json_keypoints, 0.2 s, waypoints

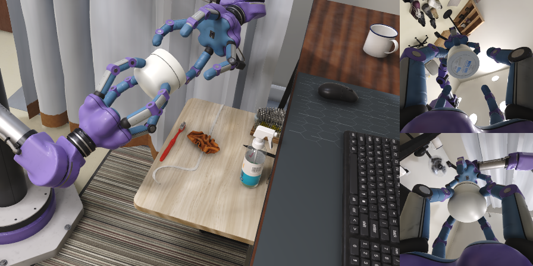R 613 13 279, 24 91 34, -43 -22 88, 86, tips 0 -51 179, 54 0 178, 0 54 178, -51 0 178. L 637 111 314, -13 -98 -17, 98 -11 -15, 130, tips 0 75 179, 75 0 179, 0 -75 179, -75 0 179. Camera 1060 -666 849, -32 69 -65, 86 49 10
{"right": {"points": [583.4, -95.9, 237.6, 635.4, 24.3, 232.5, 590.3, 1.4, 325.1], "thumb": [0.0, -51.5, 178.5], "index": [54.5, -0.2, 178.3], "middle": [0.0, 53.7, 178.3], "ring": [-51.2, 0.1, 178.3]}, "left": {"points": [652.8, 228.0, 333.5, 710.9, 102.8, 302.5, 563.5, 118.7, 324.6], "thumb": [0.0, 74.7, 179.0], "index": [74.7, 0.3, 178.6], "middle": [0.0, -74.8, 178.6], "ring": [-75.0, 0.0, 178.7]}}

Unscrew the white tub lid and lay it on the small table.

{"right": {"points": [583.6, -95.9, 237.9, 632.3, 22.8, 239.5, 593.5, 3.0, 319.0], "thumb": [0.0, -25.2, 168.9], "index": [16.4, 1.2, 164.3], "middle": [2.0, 16.8, 163.4], "ring": [-15.7, -1.2, 164.3]}, "left": {"points": [662.3, 222.2, 343.1, 709.0, 89.8, 325.5, 565.6, 127.4, 302.1], "thumb": [0.0, 74.8, 179.0], "index": [75.9, 0.3, 178.6], "middle": [-0.2, -75.2, 178.5], "ring": [-75.4, 0.0, 178.8]}}
